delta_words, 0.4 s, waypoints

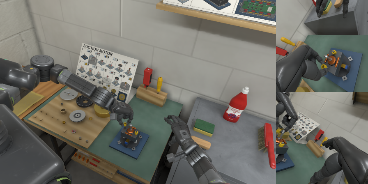R 194 716 579, -23 76 61, -16 -64 75, 96, tips 15 -12 123, 21 106 124, 4 106 125, -13 107 122, -28 104 102. L -15 738 632, 1 100 0, -91 1 -41, 4, tips 15 -34 124, 15 -61 125, 7 -44 66, -10 -42 58, -21 -41 53. Base. Camera 868, 4 64 77, 100 -7 0

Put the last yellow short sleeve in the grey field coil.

R right 0t500500500r500500500 L down 5 near 1 tipright 1 close 4t500496499i500505499m500500499r500500500l500500500 B500500500
